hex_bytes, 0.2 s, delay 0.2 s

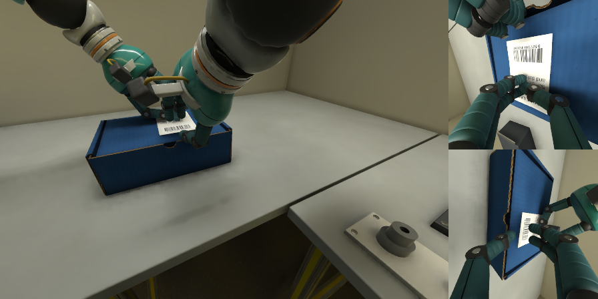R -77 116 281, -48 64 59, -41 -76 50, 21, tips 0 -21 146, 12 17 146, -12 16 146. L -116 133 369, 56 81 16, -78 58 -22, 0, tips 0 2 142, 12 -3 146, -12 -4 146. Base. Head -11 31. Camera 1050, 0 52 85, 100 0 0

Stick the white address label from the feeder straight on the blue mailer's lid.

71E889756862888768D688008797E28008008008008008007727BE777800800800FFF800800800800800800800800800800800800800800
